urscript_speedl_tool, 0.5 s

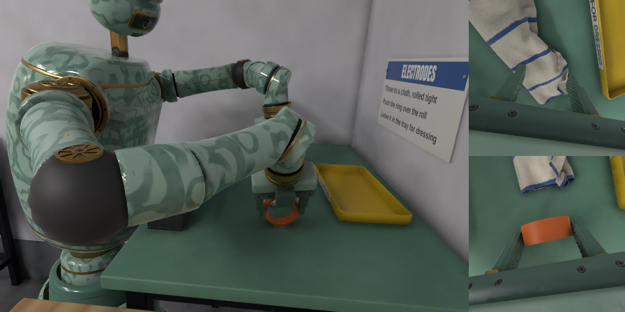R 102 287 566, 10 85 52, 99 -10 -2, 71. L 128 250 745, 16 99 -3, 77 -15 -63, 63. Base. Camera 1184, 1 30 95, 100 -3 0

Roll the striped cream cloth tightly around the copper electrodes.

speedl(in_tool([0.018, 0.004, -0.054, -0.01, 0.00, -0.01]), a=5) # right
rq_move(55) # right
speedl(in_tool([0.014, 0.013, 0.017, -0.13, 0.34, 0.98]), a=5) # left
rq_move(174) # left
set_base([0.000, 0.000, 0.000])
